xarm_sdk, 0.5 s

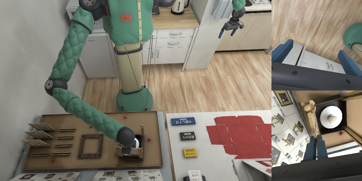R 858 -202 255, 0 0 -100, -95 32 0, 5. L 149 848 316, 0 0 -100, 0 -100 0, 110. Base. Camera 1086 -187 1146, -56 11 -82, 24 97 -3
right.set_servo_cartesian([858.1, -202.0, 254.6, 179.8, 0.0, -108.8])
right.set_gripper_position(37)
left.set_servo_cartesian([149.2, 847.6, 316.2, 179.9, 0.2, 0.0])
left.set_gripper_position(850)
base.move(0.0, 0.0, 0.0)

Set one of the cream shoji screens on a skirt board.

right.set_servo_cartesian([857.7, -201.8, 236.0, 179.9, 0.1, -108.7])
right.set_gripper_position(0)
left.set_servo_cartesian([149.0, 847.8, 316.2, 179.9, 0.1, 0.0])
